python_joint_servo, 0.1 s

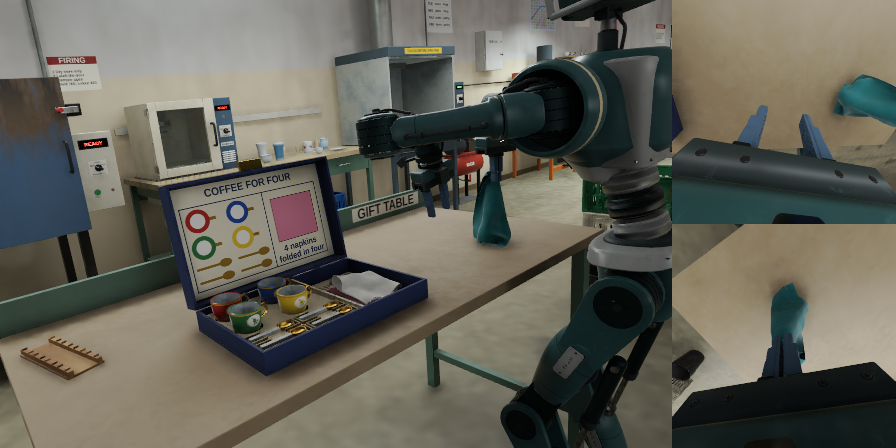R joints 97 44 -97 122 -87 85 -86, 369 -144 194, 1 0 -100, 28 96 0, 2. L joints 85 42 -93 115 -91 75 65, 397 100 151, -1 -20 -98, -12 -97 20, 46. Torso joints 423. Base. Camera -374 1139 449, 73 -64 -24, -67 -73 -10
right.servo_j([1.698, 0.773, -1.699, 2.135, -1.523, 1.491, -1.500])
right.gripper.move(0.002)
left.servo_j([1.490, 0.733, -1.618, 2.001, -1.594, 1.317, 1.136])
left.gripper.move(0.046)
torso.move(0.423)
base.move(0.000, 0.000, 0.000)

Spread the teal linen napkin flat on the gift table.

right.servo_j([1.761, 0.741, -1.637, 2.110, -1.424, 1.556, -1.492])
right.gripper.move(0.000)
left.servo_j([1.463, 0.813, -1.574, 2.023, -1.552, 1.248, 1.091])
